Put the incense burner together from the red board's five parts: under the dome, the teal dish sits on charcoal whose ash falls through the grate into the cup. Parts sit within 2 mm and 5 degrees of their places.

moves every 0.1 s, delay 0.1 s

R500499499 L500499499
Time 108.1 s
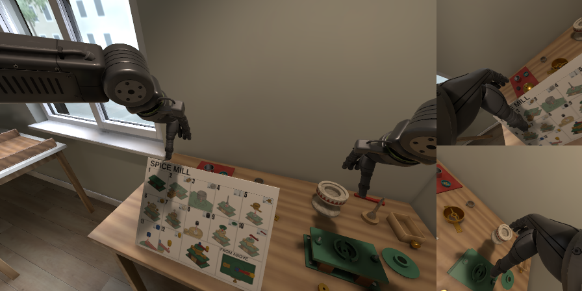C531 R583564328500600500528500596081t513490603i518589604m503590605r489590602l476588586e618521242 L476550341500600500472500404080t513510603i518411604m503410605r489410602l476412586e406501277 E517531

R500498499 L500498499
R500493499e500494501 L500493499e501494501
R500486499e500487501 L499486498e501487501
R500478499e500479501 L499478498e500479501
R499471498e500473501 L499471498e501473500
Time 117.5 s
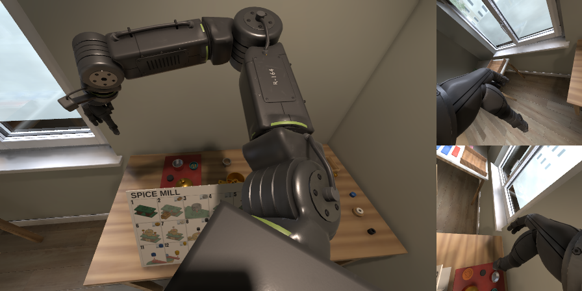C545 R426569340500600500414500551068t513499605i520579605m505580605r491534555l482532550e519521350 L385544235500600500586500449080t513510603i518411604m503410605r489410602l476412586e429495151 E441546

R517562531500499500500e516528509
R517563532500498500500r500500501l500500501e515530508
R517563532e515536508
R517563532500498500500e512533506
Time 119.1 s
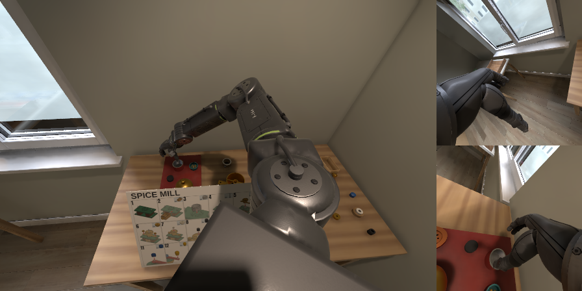C545 R445649381501600499410501544065t513500604i520578605m505578605r492534556l482533550e523557354 L385545235500600500586500449080t513510603i518411604m503410605r489410602l476412586e429495150 E441546

R509540519e484531493
R505528512502501501500e491526493
R503516506e493517496
hold
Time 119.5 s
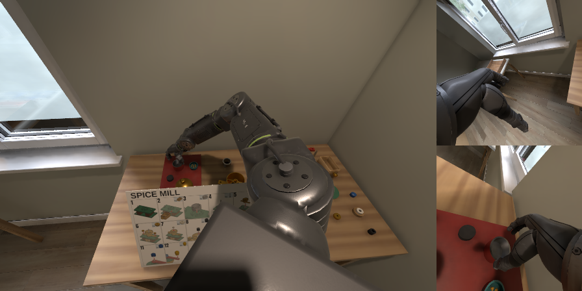C545 R448661387500600499410501543065t513500604i520578605m505578605r492534556l482533550e518566352 L385544235500600500586500449080t513510603i518411604m503410605r489410602l476412586e429495150 E441546

hold
hold
R501499499500500500500
R501499499
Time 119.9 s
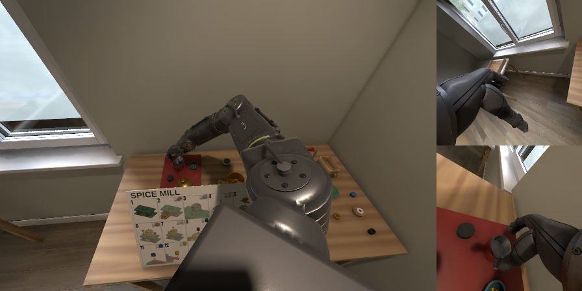C545 R448662387500600500410500544065t513500604i520578605m505578605r492534556l482533550e517568352 L385544235500600500586500449080t513510603i518411604m503410605r489410602l476412586e429495150 E441546

hold
hold
hold
R502505498
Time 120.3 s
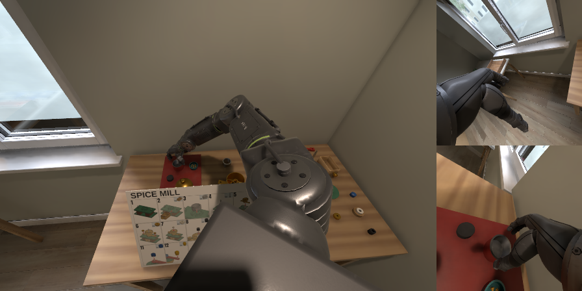C545 R448663387500600500410500544065t513500604i520578605m505578605r492534556l482533550e517568352 L385544235500600500586500449080t513510603i518411604m503410605r489410602l476412586e429495150 E441546

R502512498t500503500i500497500m500497500
R502516498i500499500m500499500r500500499
R502517498t500510501i500495501m500495500r500500498l500500499
Rt500503500i500497500m500497500r500500499l501500500
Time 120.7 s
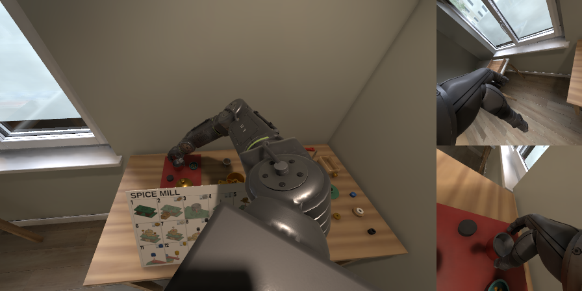C545 R448666387500600500410500544061t513503605i520576605m505576605r492534556l482533550e516571351 L385544235500600500586500449080t513510603i518411604m503410605r489410602l476412586e429495150 E441546

R501506499t500507500i500496500m500496500l500500499
Rt500499500i500501500m500499500r500500501l500500501
Rt500503500i500499500m500497500l500500501
Rt500510499i500494500m500493499r500501499l500500499
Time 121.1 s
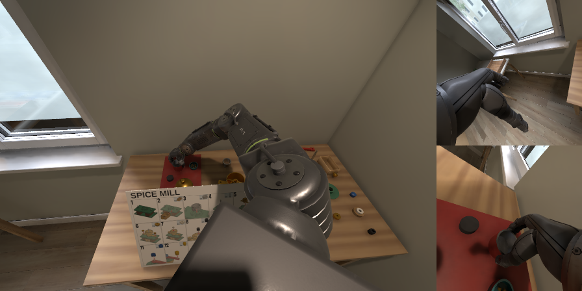C545 R448669387500600500410500544053t513508605i520573606m505573605r492533555l482533550e516574350 L385544235500600500586500449080t513510603i518411604m503410605r489410602l476412586e429495150 E441546

Rt501519497i500489499m500490498r500500497l501500498
Rt501520497m500490498
R501497498t501521496i499488499m500488498r500500498l501500498
R501490498m500487498r500500498l501500498
R502479499r500500498
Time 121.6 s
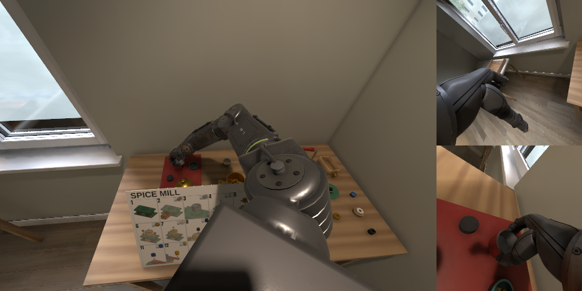C545 R448669387500600500410500544047t513511605i520571605m505570605r492534553l483533548e516574350 L385544235500600500586500449080t513510603i518411604m503410605r489410602l476412586e429495150 E441546

R508464499t502522496r500500498l500500498
R518453499
R536453499500501500500m499489498r500500498l500500498
R552459498500502500500
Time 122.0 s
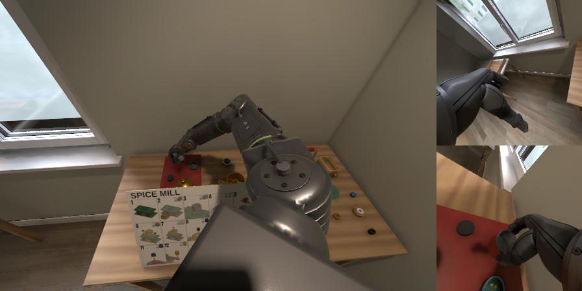C545 R450660388500600500410500544047t513510605i520570605m506569605r492533551l482533546e521566352 L385544235500600500586500449080t513510603i518411604m503410605r489410602l476412586e429495150 E441546

R566471498500503500500
R573480498499504500500m500489498r500501498l500501499
R576487499499504500500
R577490499499504500500
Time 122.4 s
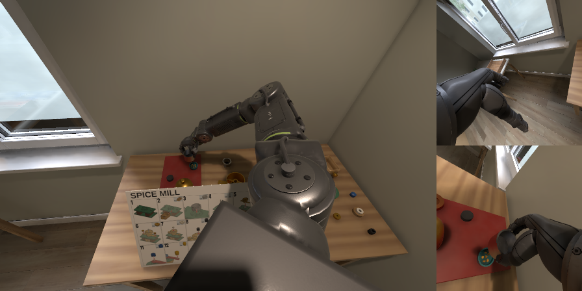C545 R468650388500600501411500546047t513510605i520570605m505569605r492534549l482533544e540558353 L385544235500600500586500449080t513510603i518411604m503410605r489410602l476412586e429495150 E441546

R577491500500505500500
R578491500500505500500
R578491500500506500500
R578491500500506500500
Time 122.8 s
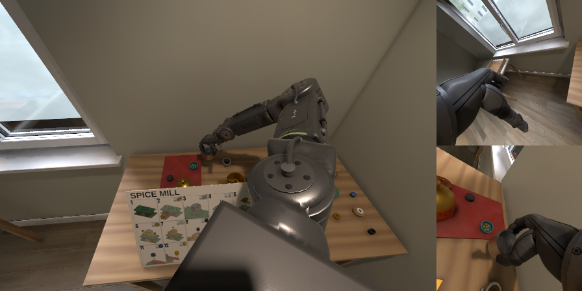C545 R491647389500600500414500551047t513510605i520570605m505569605r492534548l482534544e558554347 L384544235500600500586500449080t513510603i518411604m503410605r489410602l476412586e429495150 E441546

R578491501500506500500
R577491501500506500500e546502463
R577492500500506500500
R576493499500505500500
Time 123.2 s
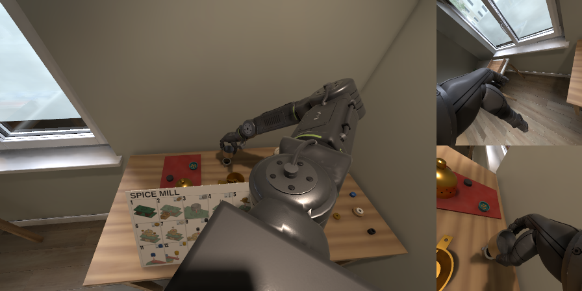C545 R516644390500600500417500556047t513510605i520570605m505569605r492534548l482534544e573550338 L384544235500600500586500449080t513510603i518411604m503410605r489410602l476412586e429495151 E441546

R576494499500505500500
R576494499499505500500
R577493500500505500500
R577493499500504500500
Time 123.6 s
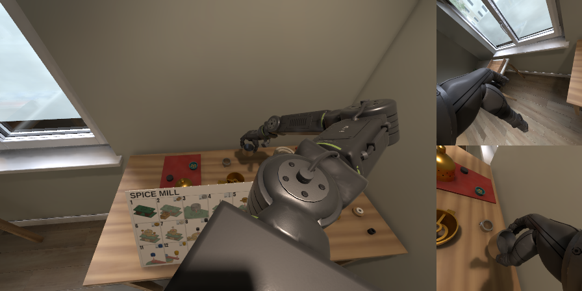C545 R539642391500600500421500561047t513510605i520570605m505569605r492534548l482534544e585555324 L384544235500600500586500449080t513510603i518411604m503410605r489410602l476412586e428495151 E441546

R577492500500504500500
R576493500
R573496500500502500500
R567501500
